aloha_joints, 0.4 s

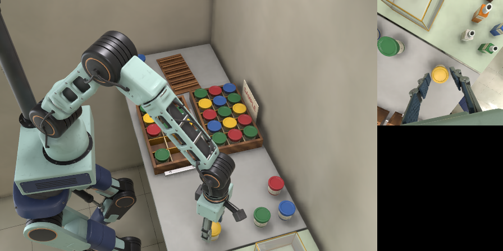R joints 37 34 -1 103 1 43 0, 420 -299 58, 0 1 -100, -63 -78 -1, 61. Torso joints 316. Base. Camera 255 -836 1130, 12 65 -75, 98 -18 0
[0.653, 0.590, -0.009, 1.802, 0.023, 0.751, -0.002, 0.44, 0.316, 0.000, 0.000, 0.000]

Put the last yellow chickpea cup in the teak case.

[0.652, 0.587, -0.009, 1.804, 0.023, 0.752, -0.001, 0.32, 0.316, 0.000, 0.000, 0.000]
